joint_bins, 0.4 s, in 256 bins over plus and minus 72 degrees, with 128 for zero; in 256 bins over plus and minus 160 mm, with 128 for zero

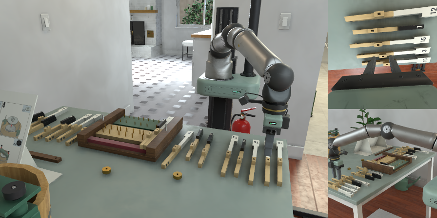R joints -15 71 24 40 -24 72 -59, 706 274 69, 0 0 -100, -100 1 0, 38. Torso joints 492. Base. Camera 1496 235 464, -88 -34 -34, -36 93 0

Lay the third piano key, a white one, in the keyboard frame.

128 129 128 128 128 128 128 88 128 128 128 128
